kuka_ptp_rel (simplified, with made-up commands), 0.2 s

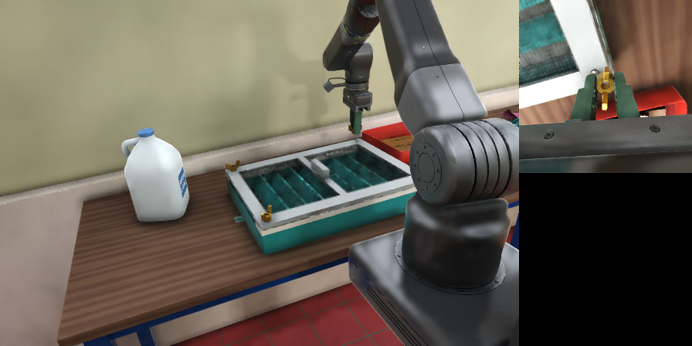R joints 12 55 67 0 58 -90, 636 -186 114, 1 0 -100, 98 -20 0, 18. Torso joints 448. Base. Camera -301 420 533, 86 -25 -45, -33 -94 -9

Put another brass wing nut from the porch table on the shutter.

PTP_REL {A1 -0.11, A2 -0.27, A3 2.36, A4 -0.46, A5 -2.16, A6 -14.51}
GRIP(0.0)
